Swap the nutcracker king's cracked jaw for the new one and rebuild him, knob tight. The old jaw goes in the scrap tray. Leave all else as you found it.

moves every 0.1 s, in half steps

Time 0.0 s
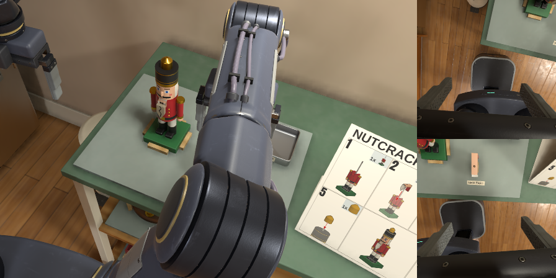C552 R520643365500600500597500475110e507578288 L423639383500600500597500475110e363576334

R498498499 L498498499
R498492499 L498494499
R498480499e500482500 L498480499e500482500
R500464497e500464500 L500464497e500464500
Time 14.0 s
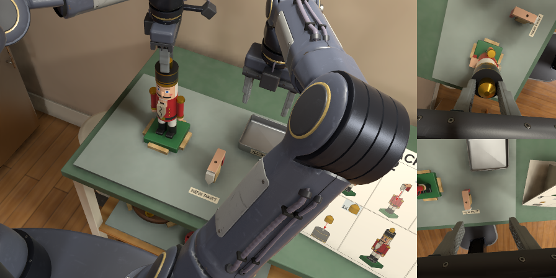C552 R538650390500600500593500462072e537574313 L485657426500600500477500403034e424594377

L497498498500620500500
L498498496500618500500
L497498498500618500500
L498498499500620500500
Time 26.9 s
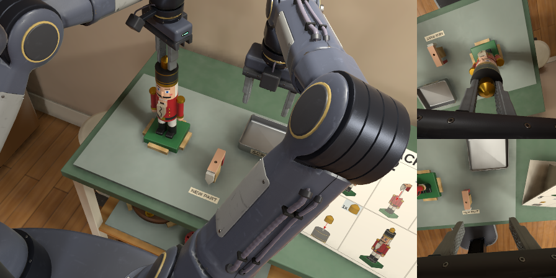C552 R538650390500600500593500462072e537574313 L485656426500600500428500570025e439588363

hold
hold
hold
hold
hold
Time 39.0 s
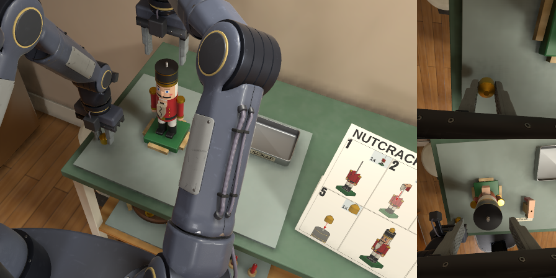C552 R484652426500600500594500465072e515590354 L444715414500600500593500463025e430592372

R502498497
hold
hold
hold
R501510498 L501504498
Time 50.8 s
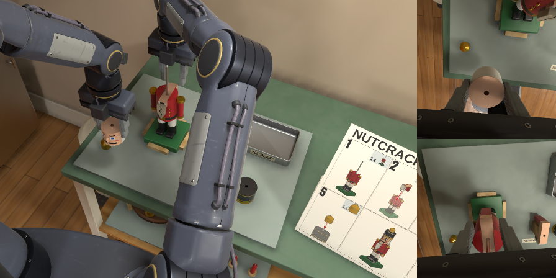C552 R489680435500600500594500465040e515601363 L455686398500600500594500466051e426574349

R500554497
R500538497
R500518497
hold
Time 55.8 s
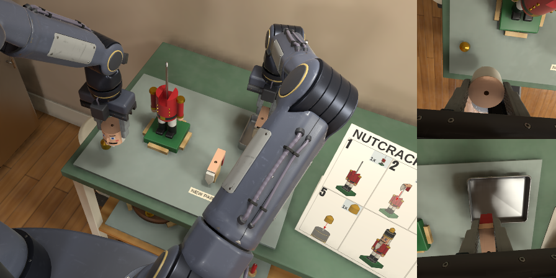C552 R549692424500600500594500466021e545603352 L455686398500600500594500466051e426574349

R519526528500502500500
R526538538
R527550536
R522558530
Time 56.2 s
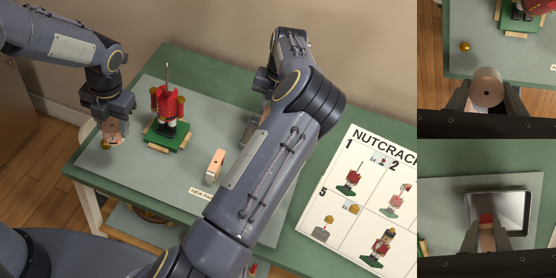C552 R554700431499600499594500465021e545613358 L456686398500600500594500466051e426574349

R513560515
R504558505
R498544499
R498526499501500498519
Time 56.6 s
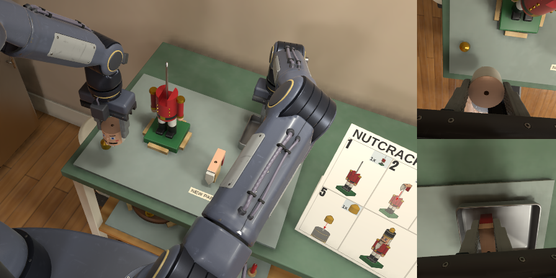C552 R555712433500600500594500465021e545621362 L456686398500600500594500466051e426574349

R498510499
hold
hold
hold
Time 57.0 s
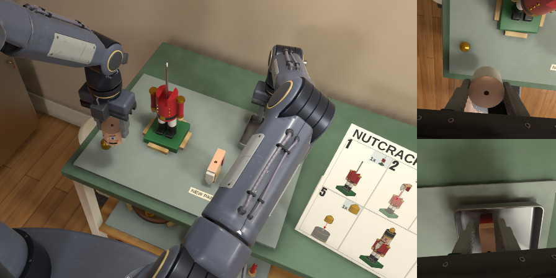C552 R555713433500600500594500465040e545622362 L455686398500600500594500466051e426574349

hold
R498496499
R498486499
R497472498
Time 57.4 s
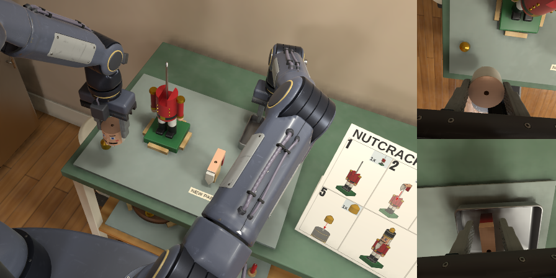C552 R556712433500600500594500465040e545621362 L456686398500600500594500466051e426574349

R497450498
R498434496
R490434490e503468482
R479452478e503464480
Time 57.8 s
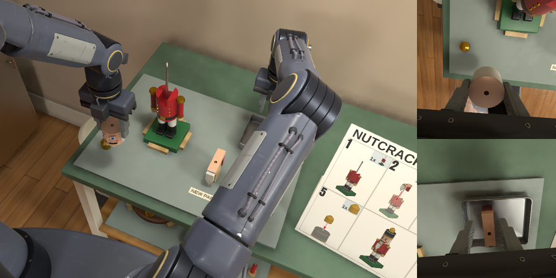C552 R554700432500600500594500465040e545615359 L455686398500600500594500466051e426574349

R461476462500502500500
R442492447
R429502435500502500500
R423504430500502500500
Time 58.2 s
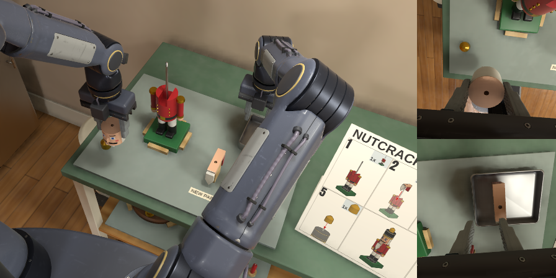C552 R543699421500600501593500464040e544604353 L455686398500600500594500466051e426574349

R420504428
R418504426499502502500
R424504431
R435504440499502502500
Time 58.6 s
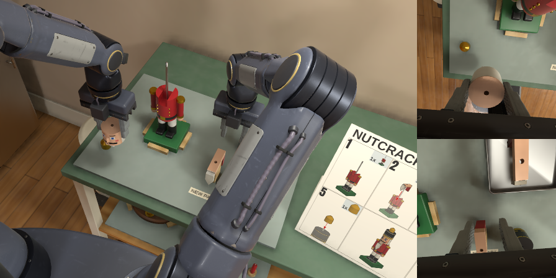C552 R527700407500600500593500463040e540594347 L455686398500600500594500466051e426574349

R452504455500502500500
R468502473
R485500486
hold
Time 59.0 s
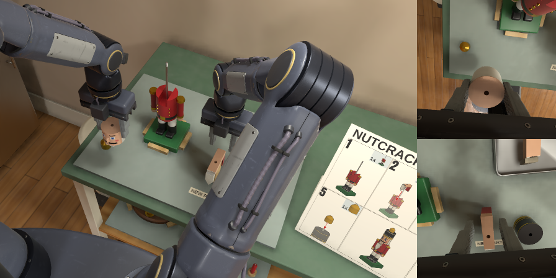C552 R521701402500600500593500462040e537591345 L455686398500600500594500466051e426574349

hold
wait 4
R500500500
hold
hold
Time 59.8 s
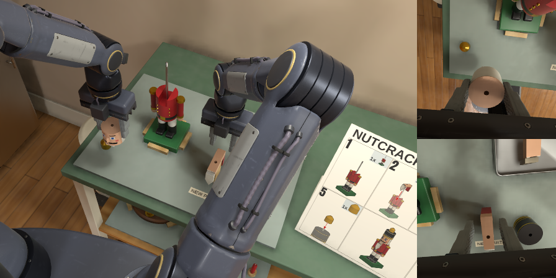C552 R522701403500600500593500462040e537591345 L455686398500600500594500466051e426574349

hold
R497506498
R497518498
R497536498
R500546497
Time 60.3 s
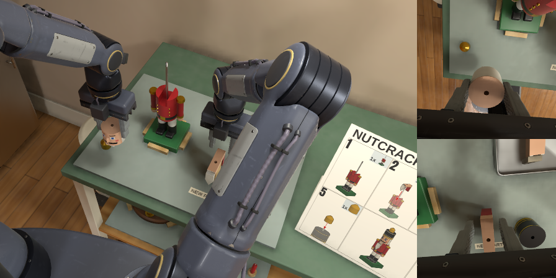C552 R521705403500600500593500462040e537592347 L455686398500600500594500466051e426574349

R500542497
R498528499e507520513
R498512499e508512506
Re503506502
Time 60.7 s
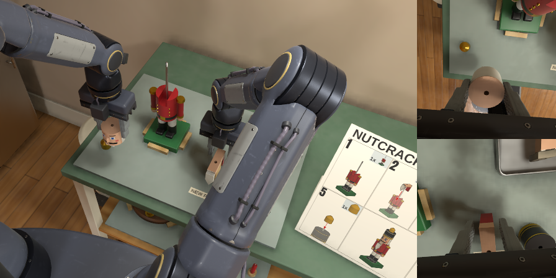C552 R521712402500600500593500462040e538596350 L455686398500600500594500466051e426574349

hold
R498498499500500500460
hold
hold
hold
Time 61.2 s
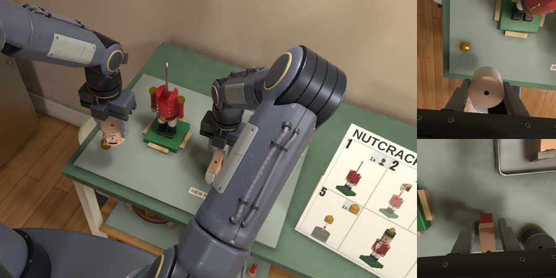C552 R522712402500600500593500462030e538596350 L455686398500600500594500466051e426574349

hold
hold
R498496499
R498486499
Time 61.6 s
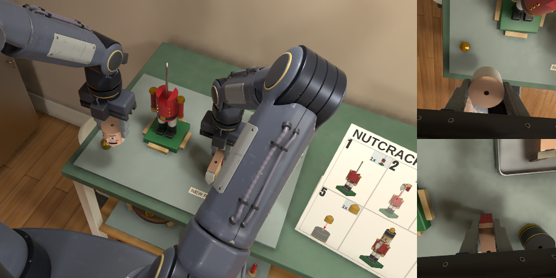C552 R522711402500600500593500462021e538596350 L455686398500600500594500466051e426574349

R498470499
R497444500
R496422505
R494404518
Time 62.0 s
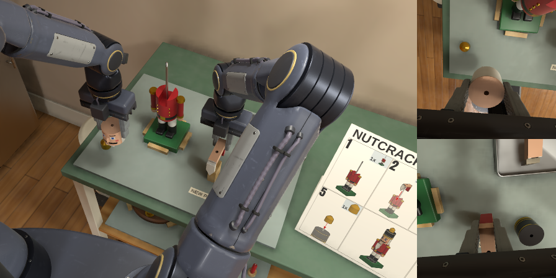C552 R521699403500600500593500462021e538591345 L455686398500600500594500466051e426574349

R488402531500498500500
R485400542
R484402543500498500500
R483402545500498500500
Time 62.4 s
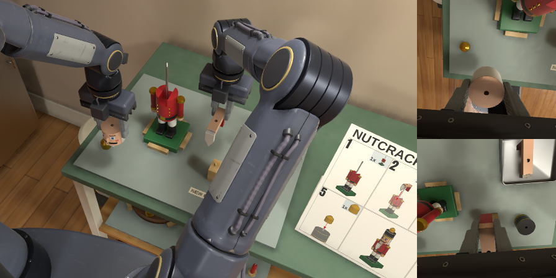C552 R519679412500600501593500463021e535587342 L455686398500600500594500466051e426574349

R484400546
R482400547500498500500
R477404546500498500500
R460414548
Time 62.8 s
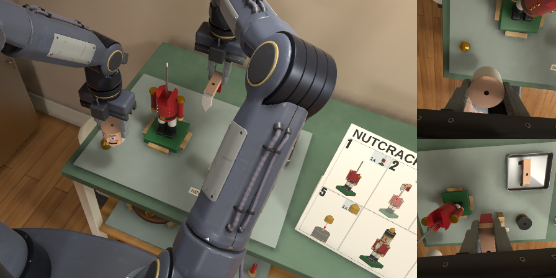C552 R515659422500600500594501465021e530587345 L455686398500600500594500466051e426574349

R444430550500498500500
R420458547
R407480542
R407500535e446532550
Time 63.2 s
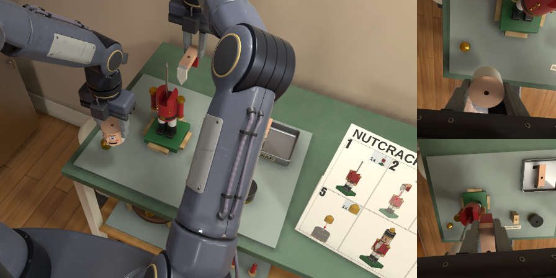C552 R498651431500600500594500465021e520591354 L455686398500600500594500466051e426574349

R424508527
R448516518500500500500
R468518508
R488512503
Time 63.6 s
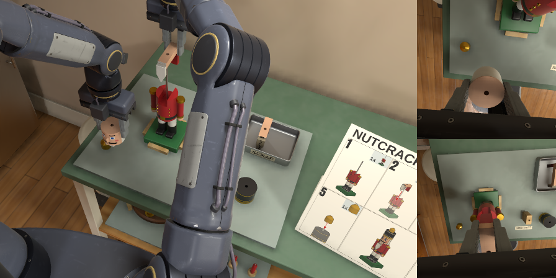C552 R489655435500600500594500465021e513596360 L455686398500600500594500466051e426574349

R496504499
hold
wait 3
R501498496
hold
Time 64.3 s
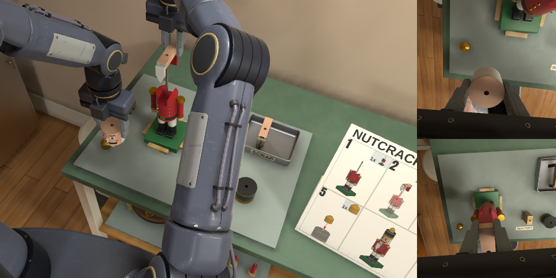C552 R488655435500600500594500466021e513596360 L455686398500600500594500466051e426574349

hold
hold
R500506497
R500514497
R500524497
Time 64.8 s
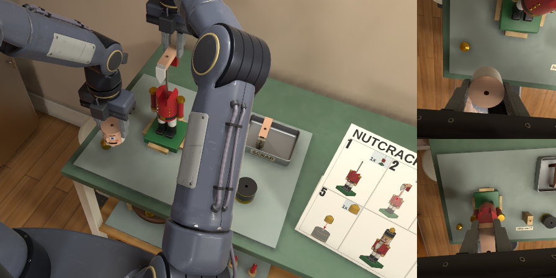C552 R489656435500600500594500466021e513596360 L455686398500600500594500466051e426574349

R498534499
R500552497
R501570498
R501580498
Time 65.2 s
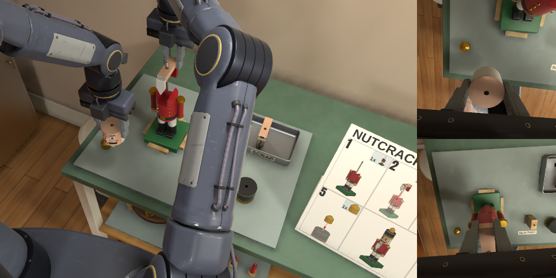C552 R489667435500600500594500466021e514598361 L455686398500600500594500466051e426574349

R498576499
R500562497
R500546497
R500528497
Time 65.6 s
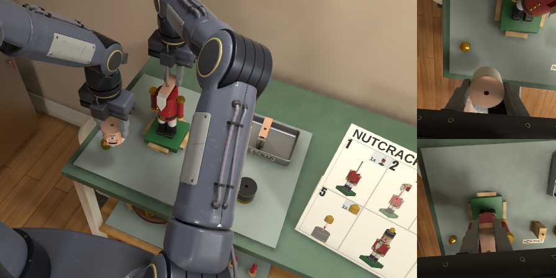C552 R489680435500600500594500466021e515601363 L455686398500600500594500466051e426574349

R500520497
R498510499
hold
hold
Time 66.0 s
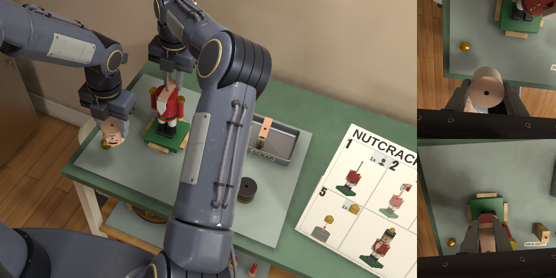C552 R488683435500600500594500466021e515602364 L455686398500600500594500466051e426574349

R500498497
hold
R500504497
R500510497
R501516498
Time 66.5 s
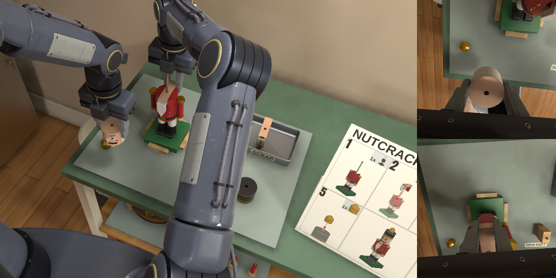C552 R488685435500600500594500466021e515602364 L455686398500600500594500466051e426574349

R501514498500500500519
R498508499
hold
R500500497
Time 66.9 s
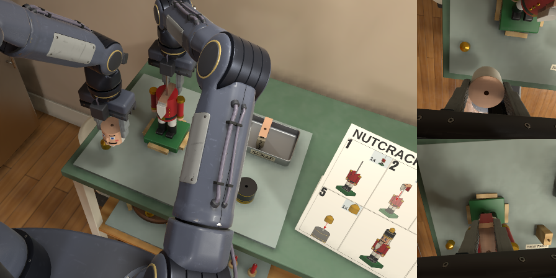C552 R488686435500600500594500466030e515603365 L455686398500600500594500466051e426574349

hold
hold
R498496499
R498486499
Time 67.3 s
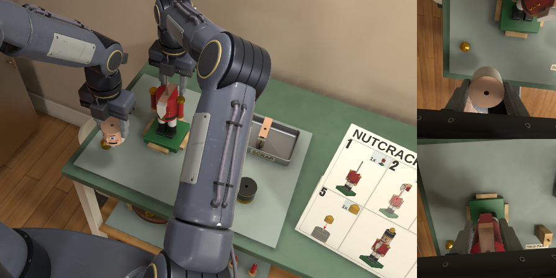C552 R488686435500600500594500466040e515603365 L455686398500600500594500466051e426574349

R500472497
R501450498
R502432497e504484488
R516436492
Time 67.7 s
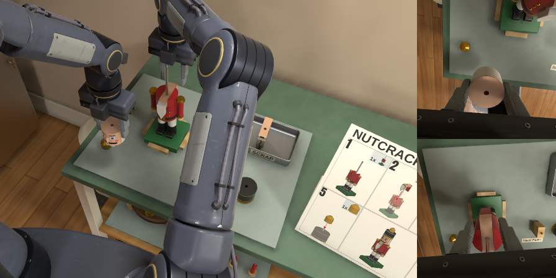C552 R489676434500600500594500466040e515600363 L455686398500600500594500466051e426574349

R535454487 L498496499
R564472479 L502486501
R586486473 L503468502
R599494468 L509440505
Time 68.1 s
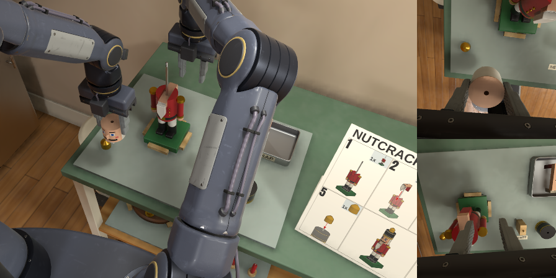C552 R503671431500600500594500466040e522595357 L456682399500600500594500466051e425573348

R601496464 L511414509
R597506454 L514396511
R584518444500502500532 L515390514
R568534429 L518386516
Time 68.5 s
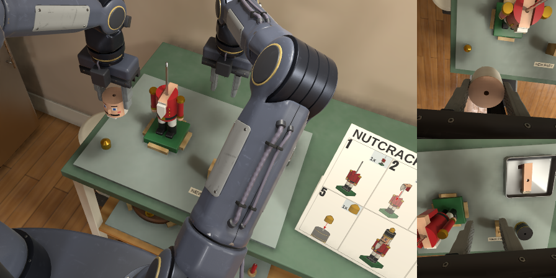C552 R522673421499600500594501465040e533591348 L459661402500600500594500466051e420570342

R551546418 L521388519
R535552416e532482452 L537410531499500502500
R531556415500502500500e530486455 L553430549
R530558412e525486458 L571460565
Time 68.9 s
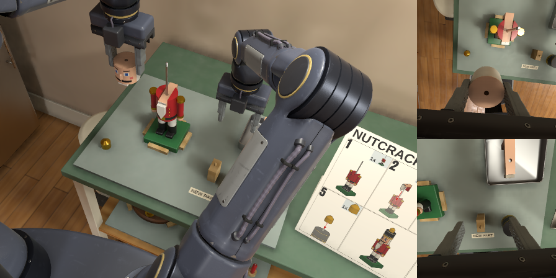C552 R530685404499600500593501464072e540587338 L467643410499600500594500466051e423571344

R530558412500502500500e519488462 L578484573
R526558414498502499500e517492468 L578504573
R527562417498504499500 L571512565498500499500
R521564430 L548516545
